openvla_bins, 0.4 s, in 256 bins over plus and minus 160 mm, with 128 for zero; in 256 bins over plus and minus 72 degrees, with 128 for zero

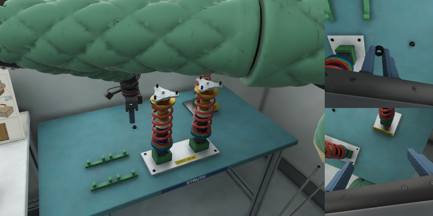R 391 -216 987, -43 56 71, 56 -45 70, 110. L -126 44 987, -1 83 55, -19 -54 82, 16. Camera 744, 2 -83 -55

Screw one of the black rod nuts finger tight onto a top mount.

128 128 128 128 128 128 255 130 66 87 128 126 126 0
